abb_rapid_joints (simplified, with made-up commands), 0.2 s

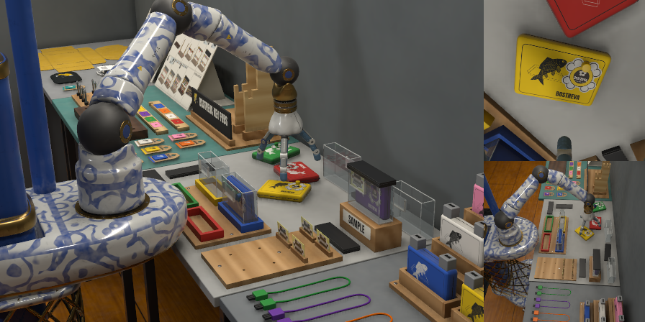R joints -44 51 -39 88 40 53 53, 563 176 80, 3 3 -100, 48 -88 -2, 142, tips 0 -88 143, 76 44 143, -76 44 144. Torso joints 548. Base. Camera -233 -1471 780, 35 87 -35, 92 -39 -4
MoveAbsJ [-44.4,51.1,-39.3,88.4,40.1,52.9,53.2], v10, fine, tool0;
g_MoveTo 142.1;
Set_thumb [0.0,-88.0,143.3];
Set_index [76.3,43.8,143.3];
Set_middle [-76.1,43.9,143.7];
Set_torso [548.0];
Set_base [0.0,0.0,0.0];

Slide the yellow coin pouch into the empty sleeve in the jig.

MoveAbsJ [-42.7,51.8,-36.7,84.9,34.0,56.1,41.8], v80, fine, tool0;
Set_thumb [0.0,-87.9,143.4];
Set_index [76.3,44.2,143.7];
Set_middle [-76.4,44.1,143.5];
Set_base [0.0,-0.1,0.0];
